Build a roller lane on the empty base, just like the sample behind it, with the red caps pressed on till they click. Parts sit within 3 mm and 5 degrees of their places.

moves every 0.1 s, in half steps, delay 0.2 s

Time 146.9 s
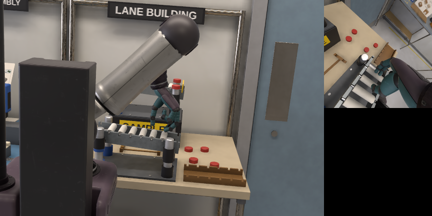C513 R500593590470595500595530507032t515523624i524570626m507570626r490540566l478539559e509512502

R395490504506450492500e487490506
R395494504509450492500e491492511
R395496504509450492500e492492515
R395498504509450492500e490494519
R394498503508450493500e490494525
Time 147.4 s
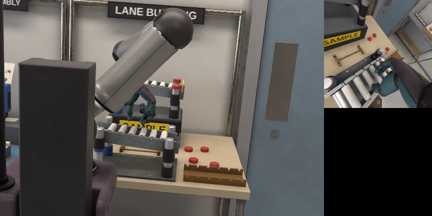C513 R481591591476597496590524536031t515524624i524569626m507569626r490540566l479539559e506510503

R394498503508450493500e489496530
R395496501506452492500e488494535
R396498503508452491500e486494539
R396498503508452491500e483494541
R394498503509450492500e481494543
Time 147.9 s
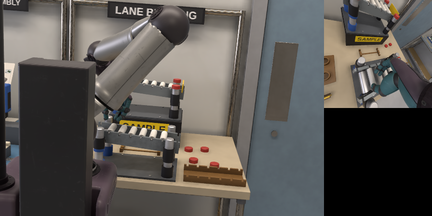C513 R460591592483598494573516566030t515524624i524569626m507569626r490540566l479539559e504508508

R394498503508450493500e478494545
R395498501508450493500e475494548
R395502501508450493500e474494552
R398506501508452493500e469496556
R398520501509452492500e463498561
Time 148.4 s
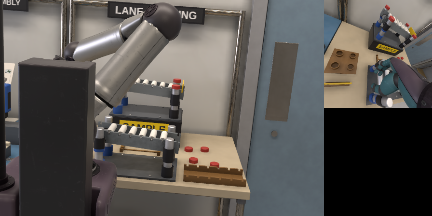C513 R437591593492600495544508590030t515524624i524569626m507569626r490540566l479539559e498507519

R398538501509452492500e455500571
R406562502506456492500e450506583
R419588501506462495500e450516594
R442608500505472496500e455528600
R463618497503482497500e463542601
